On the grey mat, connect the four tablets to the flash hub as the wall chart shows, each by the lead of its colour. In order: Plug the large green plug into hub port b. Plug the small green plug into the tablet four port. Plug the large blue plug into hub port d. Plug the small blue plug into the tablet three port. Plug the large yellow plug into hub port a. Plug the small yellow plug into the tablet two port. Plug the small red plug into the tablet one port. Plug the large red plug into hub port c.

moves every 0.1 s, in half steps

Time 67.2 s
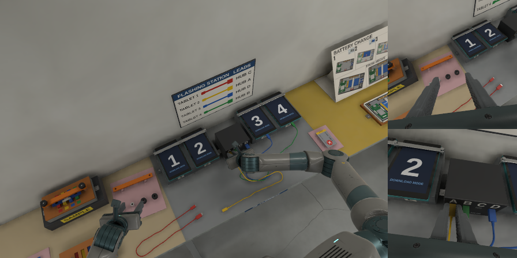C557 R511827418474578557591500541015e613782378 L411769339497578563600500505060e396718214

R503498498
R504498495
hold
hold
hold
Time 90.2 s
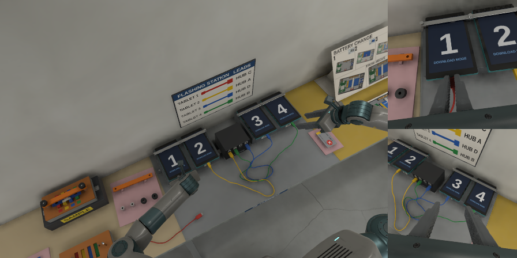C557 R587769424453577542567500575058e694723356 L449827391476584549590500543011e414757290

hold
L501498495
hold
hold
hold
L501498495500500500513
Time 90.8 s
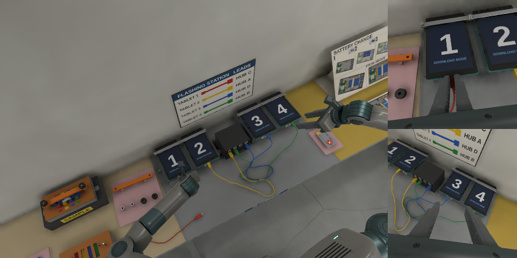C557 R587769424453577542567500575058e694723355 L449827391476583551590500543011e414758290

hold
hold
hold
L502488492
L509468479499502498500
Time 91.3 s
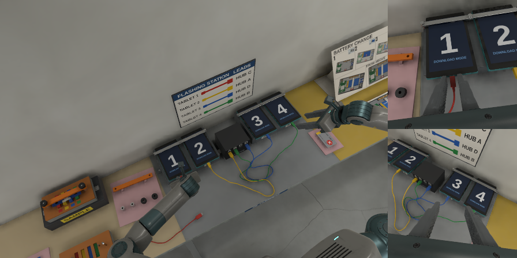C557 R587769423453577542567500575058e694723355 L449827390476583550590500543024e414758289

L513452467500510500500
L518446459500524500500
L517452453502538499500
L518462451502546499500e457460442
L512472445502550499500
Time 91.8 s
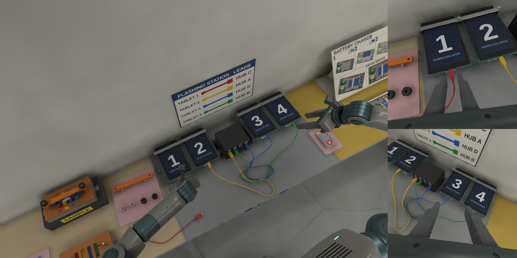C557 R587769424453577542567500575058e694723355 L452818383485583554596500528024e408752282

L510482441500550500500
L506492439499550498500
L505498437499550498500
L503504438502550499503
L502506436502550499500
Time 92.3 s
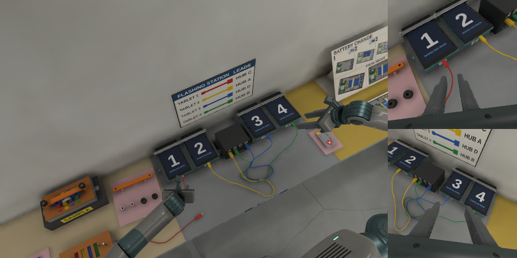C557 R587769424453577542567500575058e694723355 L454816373502583556600500497025e400746267

L502508436502550499500e475464433
L501510435499550498500
L501510435499550498500
L501510435500550500500
L501512435502550499500
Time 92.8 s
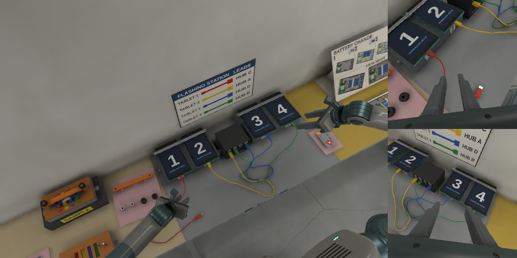C557 R587769423453577542567500575058e694723356 L454818360521583552593500463027e396739255

L501512435502550499500
L501514435502550499503
L501516435502550499500
L500518436500550500500
L501518437500548500500e498490485
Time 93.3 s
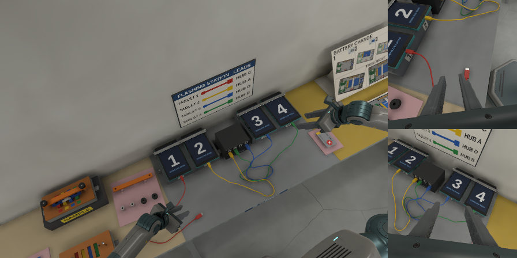C557 R587769423453577542567500575058e694723356 L454822346539582542573500432030e394736246

L499516443500544500500
L502514451502536499500
L501512462500526500500
hold
hold
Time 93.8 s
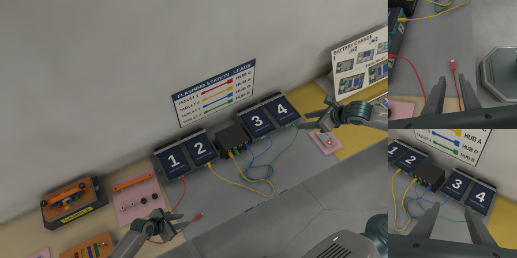C557 R587769423453577542567500575058e694723356 L454825338547582532556500417030e394735243

L501500495500502500500
hold
hold
L513502506
L528508516
L550520531
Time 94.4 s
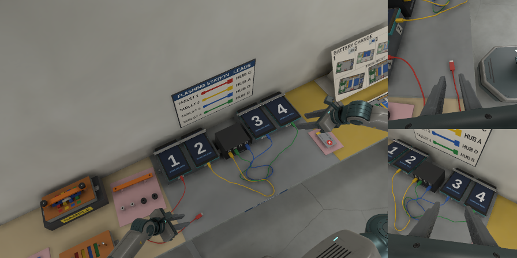C557 R587769423453577542567500575058e694723356 L455825338548582532555500416030e394736245

L564532539
L561550538
L552566530
L537570520e517540553
L526562513
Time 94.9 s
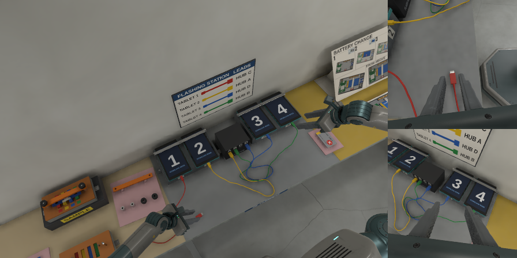C557 R587769424453578542567500575058e694723356 L466836345548582531555500416030e397743257

L517548509
L509532504
L506518503
L502508499
hold
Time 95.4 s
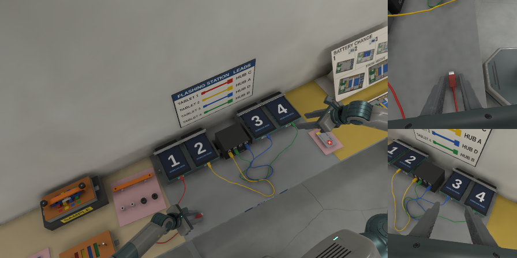C557 R587769424453577542567500575058e694723356 L469843347548582532555500416030e399746261

hold
hold
L499498498500500500470
hold
hold
hold
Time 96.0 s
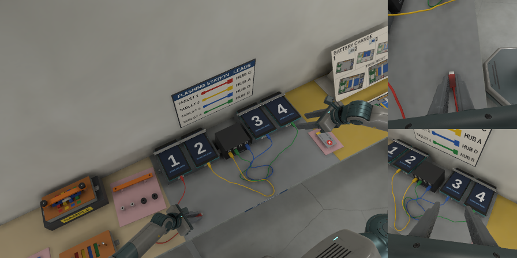C557 R587769424453577542567500575058e694723356 L469843347548582532555500416015e399746261

L504484502500498500500
L509460508500494500500
L520432519500486500500
L530408531500472500500
L543400547502460499500
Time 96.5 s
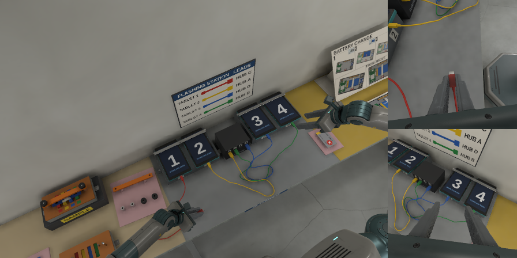C557 R587769424453577542567500575058e694723356 L471834349546582534560500420015e398744261

L556406560502452499500
L569424576502450499500e525520571
L578446587502448499500e539538595
L583468593502448499500
L587484595502446499500
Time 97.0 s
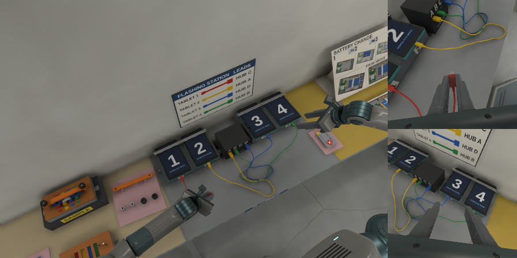C557 R587769424453577542567500575058e694723356 L484821364532582547583500444015e403747274

L588492597502446499500
L587496595502446499500e597570629
L589498594502448499500e607560630
L588498592502448499500
L590500591500448500500
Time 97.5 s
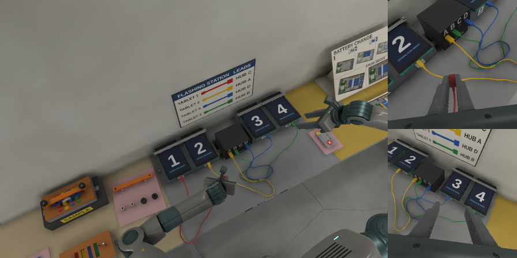C557 R587769424453578542567500575058e694723356 L503820385512582556598499480015e421760299

L587500591501448502500
L587500591501448502500
L588500588501448502500e655528605
L588500588500448500500e662518596
L586502589500448500500e666504591
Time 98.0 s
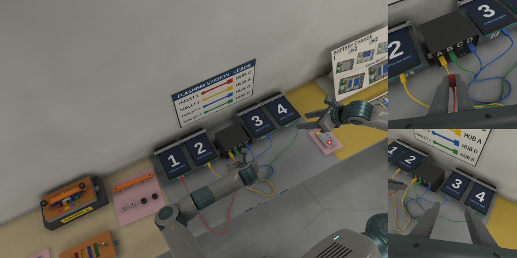C557 R587769424453578542567500575058e694723356 L520820404492582556599500515015e450768321

L572512588500450500500e655480584
L551526584501454502500e635462574
L523534572501462502500e604458556
L502534556e568472534
L490524538502486499500
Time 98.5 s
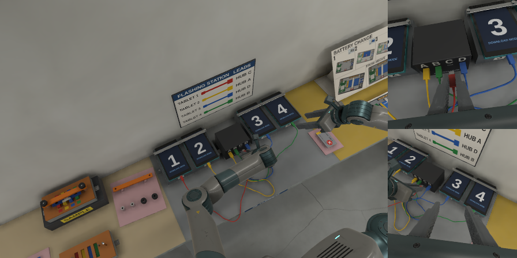C557 R587769424453577542567500575058e694723356 L529826419476582552591500541015e475763334

hold
L492504507
L496500500500500500500
hold
hold
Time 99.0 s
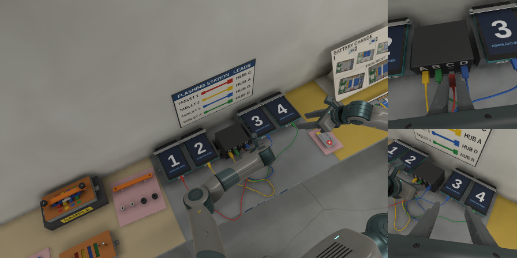C557 R587769424453577542567500575058e694723356 L527827421476582552590500543015e476762335

hold
L497498499
L496498505
L495498507
L494496510
L493496511
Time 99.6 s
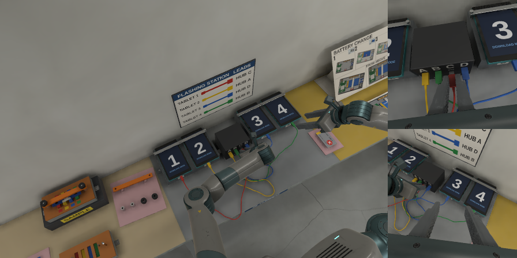C557 R587769424453577542567500575058e694723356 L527827422476582552590500543015e477762335

L493496511
L491498512
L491496512
L490498515
L488498519
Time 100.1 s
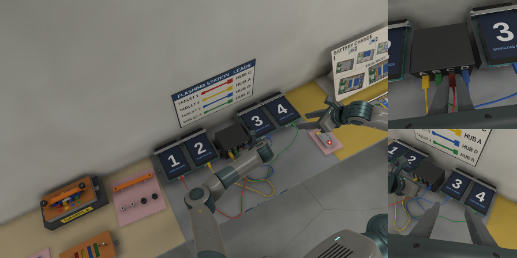C557 R587769423453577542567500575058e694723356 L526827424476583551590500543015e477761335

L489498520
hold
hold
hold
L497498502
L500498496
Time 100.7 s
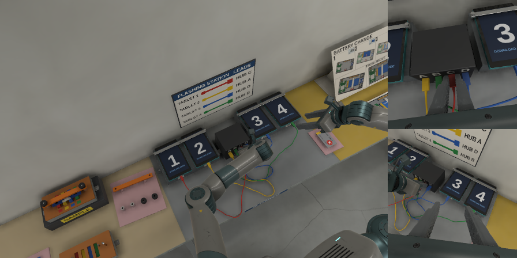C557 R587769423453577542567500575058e694723356 L526827425476583550590500543015e478761336

L500498493
hold
hold
hold
L500496496500500500510
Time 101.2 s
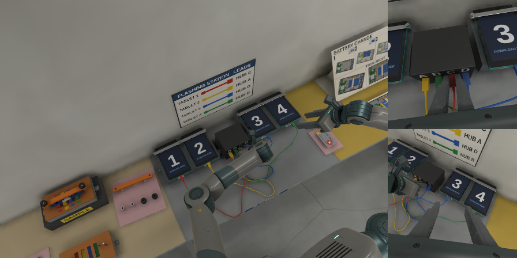C557 R587769424453577542567500575058e694723356 L526827425476582552590500543015e477762335

L500496496500500500507
L500494493
L504480486
L510462473500500500504
L518434459
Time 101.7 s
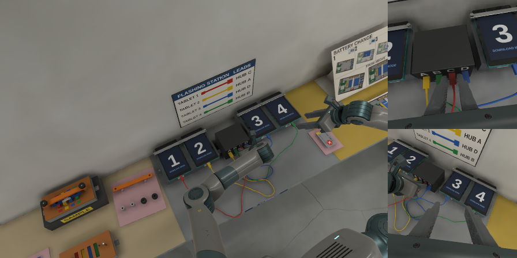C557 R587769424453577542567500575058e694723356 L526826424476582552591500543023e476761335

L523412448500500500515
L525396439
L527390438498500501513e488440519
L526390441e490426522
L522396446498500501506e492410526
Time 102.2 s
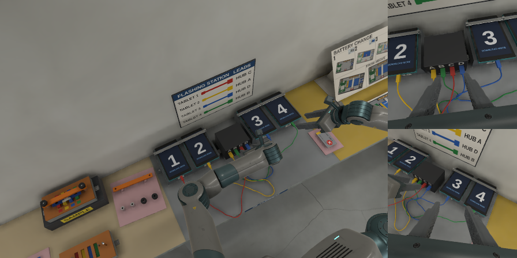C557 R587769423453577542567500575058e694723356 L531808414476582552591500542054e472752338

L518412455e496422521
L514432464e499444514
L509456476e505470509
Le506482506
hold
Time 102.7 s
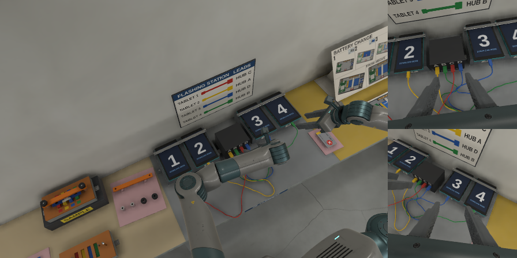C557 R587769424453577542567500575058e694723356 L534794407476582552591500542060e471741340

hold
hold
hold
hold
L498498497
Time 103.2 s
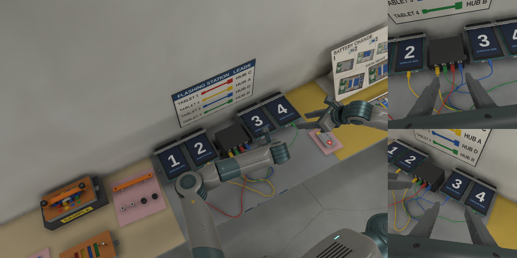C557 R587769424453577542567500575058e694723356 L534793407476582552591500542060e471741341

hold
hold
hold
hold
hold
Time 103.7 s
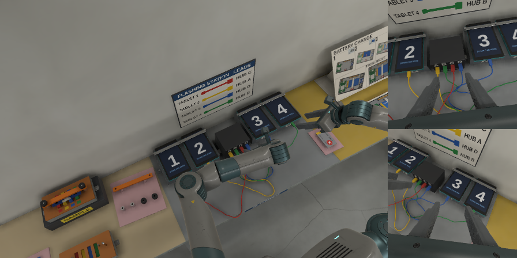C557 R587769424453577542567500575058e694723356 L534793407476582552591500542060e471741341

done
